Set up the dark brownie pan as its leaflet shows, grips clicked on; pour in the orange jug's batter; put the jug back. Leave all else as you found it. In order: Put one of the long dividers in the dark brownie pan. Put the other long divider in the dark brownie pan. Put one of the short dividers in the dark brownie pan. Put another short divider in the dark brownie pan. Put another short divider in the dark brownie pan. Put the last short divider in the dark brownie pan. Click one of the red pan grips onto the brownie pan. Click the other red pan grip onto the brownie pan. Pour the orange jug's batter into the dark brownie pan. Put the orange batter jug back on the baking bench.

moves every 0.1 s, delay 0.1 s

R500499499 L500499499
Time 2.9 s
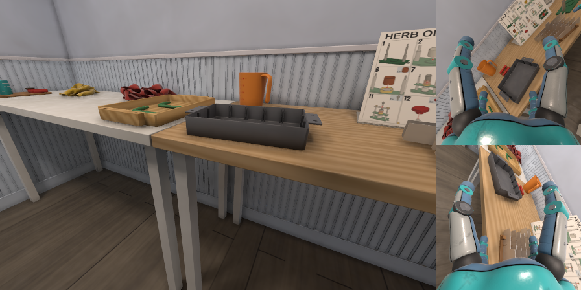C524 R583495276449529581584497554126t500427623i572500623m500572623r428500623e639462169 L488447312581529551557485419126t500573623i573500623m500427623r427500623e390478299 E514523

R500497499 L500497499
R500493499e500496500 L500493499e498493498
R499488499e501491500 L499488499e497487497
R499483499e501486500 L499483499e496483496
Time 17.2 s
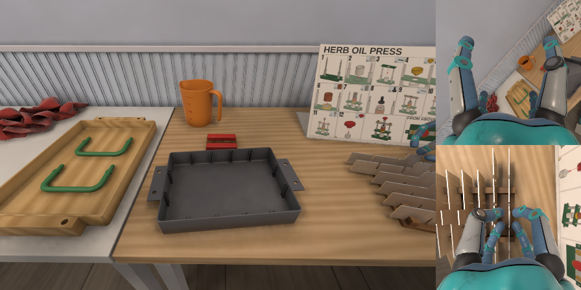C539 R625568331451587512577535553024t500481623i518500623m500518623r482500623e642494258 L439441292539529588592485464126t500573623i573500623m500427623r427500623e365469221 E480538

R500508500
hold
hold
hold
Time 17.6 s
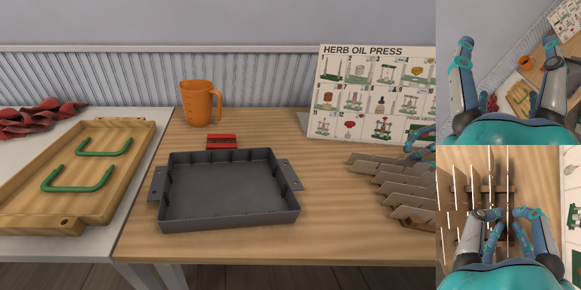C539 R625572331451587512577536553024t500481623i518500623m500518623r482500623e641496259 L439441292539529588592485464126t500573623i573500623m500427623r427500623e365469221 E480538

Rt500505500i496500500m500495500r505500500
hold
Rt500505500i496500500m500495500r505500500
Rt500505500i495500500m500495500r505500500
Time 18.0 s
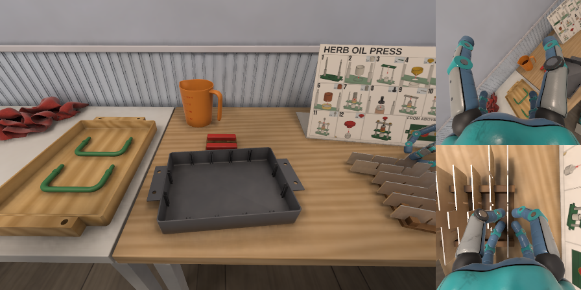C539 R625572331451587512577535553016t500485623i515500623m500515623r485500623e641496259 L439441292539529588592485464126t500573623i573500623m500427623r427500623e365469221 E480538

Rt500505500i495500500m500495500r505500500
Rt500505500i495500500m500494500r505500500
Rt500505500i495500500m500494500r506500500
Ri495500500r506500500
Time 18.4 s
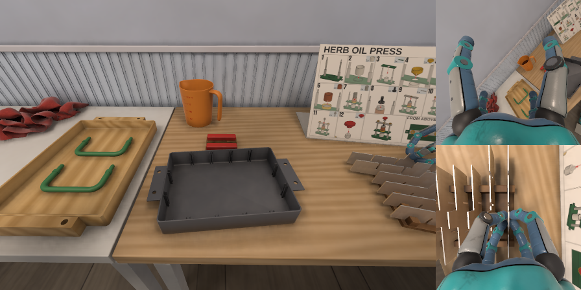C539 R625572331451587512577535553006t500491624i511500623m500510624r490500624e641496259 L439441292539529588592485464126t500573623i573500623m500427623r427500623e365469221 E480538

Rt500502499i498500499m500496498r503500499
Rt500513491i482500488m500480486r519500487
Rt500524481i468500472m500466470r533500470
Rt500530474i462500461m500461458r538500458
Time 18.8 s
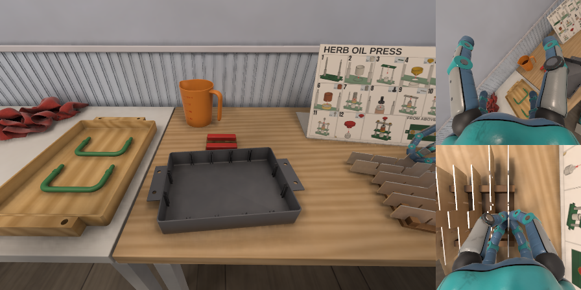C539 R625572331451587512577535553001t500493623i508500622m500507623r493500623e641496259 L439441292539529588592485464126t500573623i573500623m500427623r427500623e365469221 E480538

R500492500t500528475i464500463m500462460r537500460
R500481499t500527476
R500467499
R499455499
